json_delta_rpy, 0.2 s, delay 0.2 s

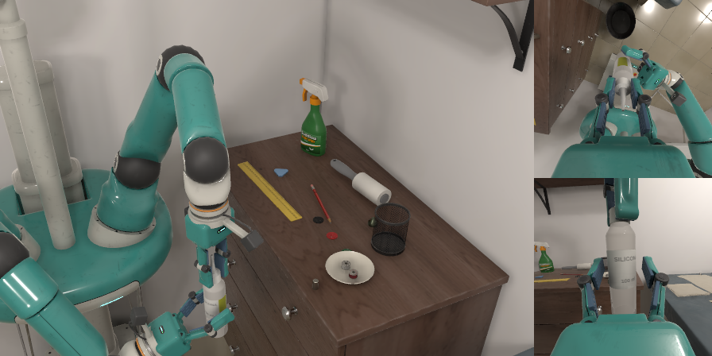R 500 234 125, 0 91 42, 100 0 -1, 62. L 500 228 201, 0 0 -100, 41 -91 0, 24. Camera 1227 1 899, -76 35 -55, 42 91 0

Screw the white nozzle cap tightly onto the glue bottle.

{"right": {"position": {"x": -0.2, "y": 0.3, "z": -0.4}}, "left": {"position": {"x": -6.5, "y": 32.8, "z": -0.8}, "rotation": {"roll": 0.0, "pitch": 0.1, "yaw": 4.0}, "grip": 0.16}}
